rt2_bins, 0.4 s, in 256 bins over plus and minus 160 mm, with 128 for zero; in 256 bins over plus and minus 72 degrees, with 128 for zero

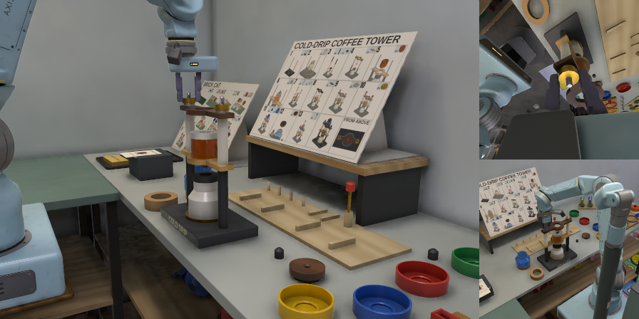R 474 60 1081, 0 0 -100, 95 -30 0, 27. Camera 115 -840 1146, 48 85 -21, 87 -49 0

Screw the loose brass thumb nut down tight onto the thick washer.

0 133 134 128 128 128 50 187
